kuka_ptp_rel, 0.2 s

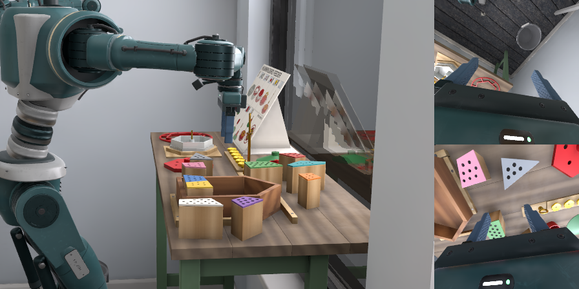R joints 87 56 -91 111 -90 86 -101, 422 -228 980, -3 4 -100, 40 91 3, 70. L joints 39 108 -31 112 107 -94 12, 305 484 1105, 0 0 -100, 0 100 0, 110. Torso joints 435. Base. Camera -463 -1706 1305, 49 85 -20, 87 -50 1

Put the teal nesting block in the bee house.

R: PTP_REL {A1 0.28, A2 -0.20, A3 -0.07, A4 -4.75, A5 0.19, A6 -0.10, A7 14.84}
R: GRIP(70.2)
L: PTP_REL {A1 -0.02, A2 -0.03, A3 0.12, A4 -0.08, A5 0.02, A6 -0.12, A7 -0.02}
